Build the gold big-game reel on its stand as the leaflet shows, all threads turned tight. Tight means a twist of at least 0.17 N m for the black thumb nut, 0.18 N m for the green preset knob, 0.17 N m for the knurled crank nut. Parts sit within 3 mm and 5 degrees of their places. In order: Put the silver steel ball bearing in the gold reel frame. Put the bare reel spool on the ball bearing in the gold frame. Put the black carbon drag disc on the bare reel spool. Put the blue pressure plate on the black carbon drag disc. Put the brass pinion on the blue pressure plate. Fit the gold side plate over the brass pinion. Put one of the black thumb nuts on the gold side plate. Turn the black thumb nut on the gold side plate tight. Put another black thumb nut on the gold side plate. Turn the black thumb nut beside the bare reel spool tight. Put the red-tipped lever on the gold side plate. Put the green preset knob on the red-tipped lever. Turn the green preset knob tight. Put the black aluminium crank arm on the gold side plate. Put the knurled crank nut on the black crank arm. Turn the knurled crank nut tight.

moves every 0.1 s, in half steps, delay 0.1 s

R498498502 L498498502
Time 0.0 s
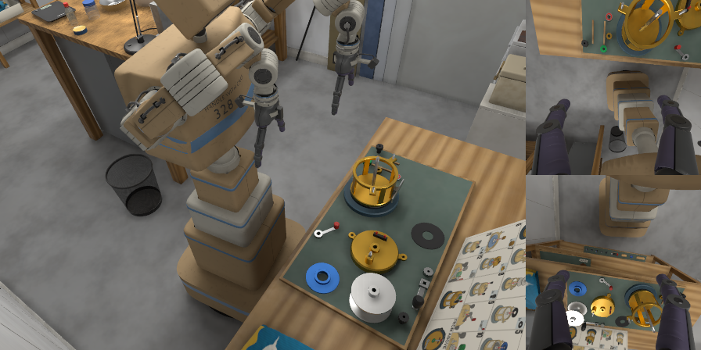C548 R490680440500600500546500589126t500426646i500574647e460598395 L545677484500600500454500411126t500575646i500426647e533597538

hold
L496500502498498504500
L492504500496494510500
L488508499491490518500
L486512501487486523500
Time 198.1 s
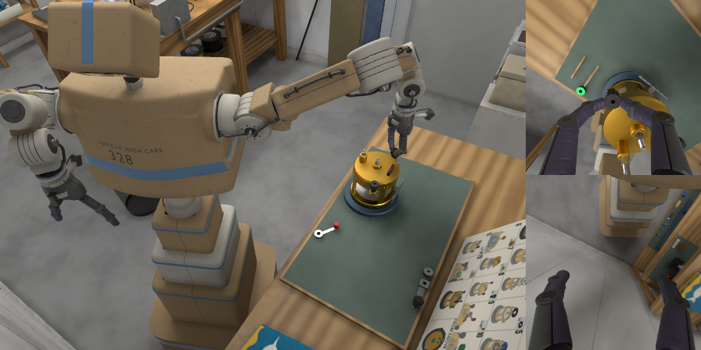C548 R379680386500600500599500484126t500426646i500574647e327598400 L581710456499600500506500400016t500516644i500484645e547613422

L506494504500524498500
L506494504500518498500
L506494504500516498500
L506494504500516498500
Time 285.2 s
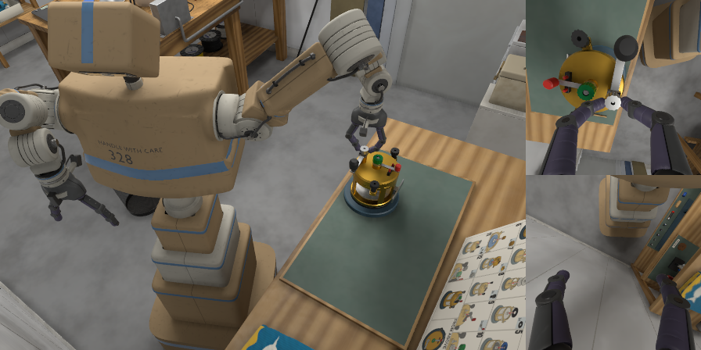C548 R379680386500600500599500484126t500426646i500574647e326598400 L557700451500600500407500536018t500517645i500482646e532595414

L498496500500586500500e507510488
L498496500500608500500
L498496500500618500500
L496496500500622500500e509514488
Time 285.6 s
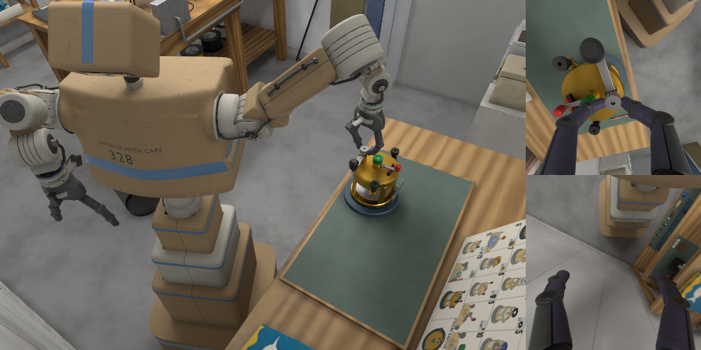C548 R379680385500600500599500484126t500426646i500574647e326598400 L557700451500600500444500583018t500517645i500482646e532596412

L496496502500620500500
L496496502500622500500
L496496502500622500500e508514490
L496496504500624500500
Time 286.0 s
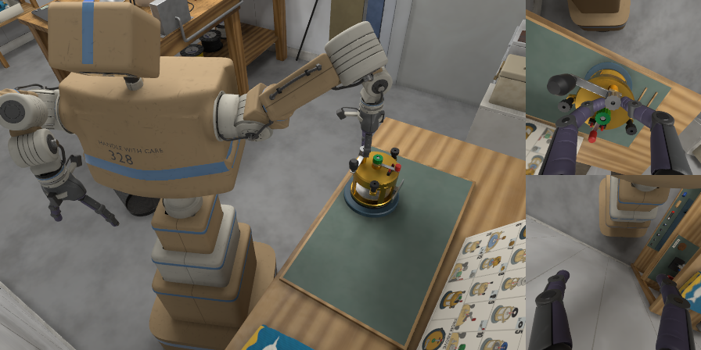C548 R379680385500600500599500484126t500426646i500574647e326598400 L557700450501600500524500597018t500517645i500482646e534598410

L496496504500622500500
L496496504502622500500
L498496504502622500500e509516488
L498496506500620500500
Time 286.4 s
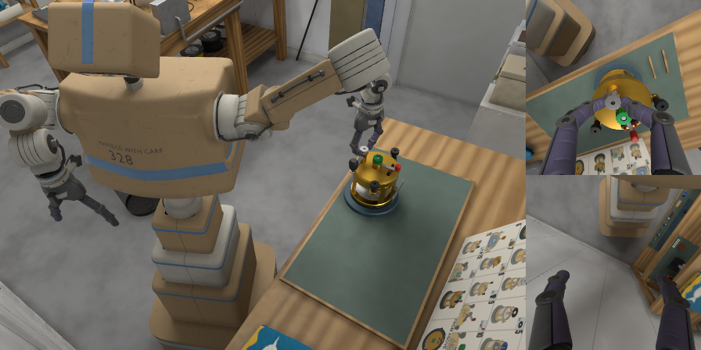C548 R378680385500600500599500484126t500426646i500574647e326598400 L557700450501600500589500546018t500517645i500482646e535601408

L498496506500622500500
L498496506500620500500
L498496506502620500500e509516488
L500496506502620498500
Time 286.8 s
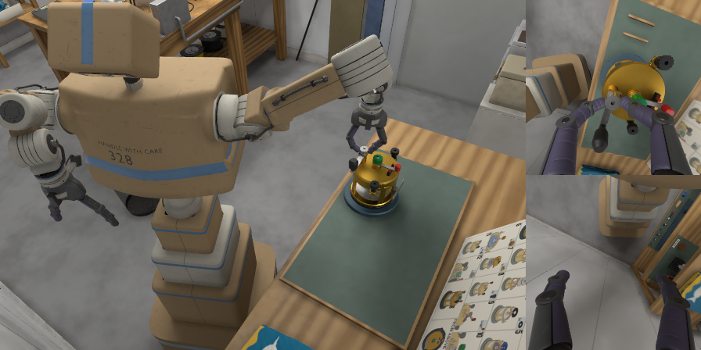C548 R378680385500600500599500484126t500426646i500574647e326598400 L557700450500600499593500464018t500517645i500482646e537603407

L500496506500620498500
L500496506500620500500
L502496506500620500500e506516492
L502496506500620498500
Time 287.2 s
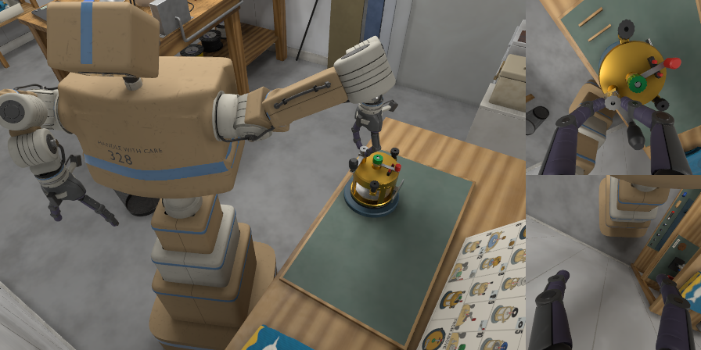C548 R378680386500600500599500484126t500426646i500574647e326598400 L557700450500600500536500407018t500517645i500482646e538606406

L502496504500622498500
L502496504500622498500
L502496504500624500500
L502496504500616500500t500484493i500522491e508516492
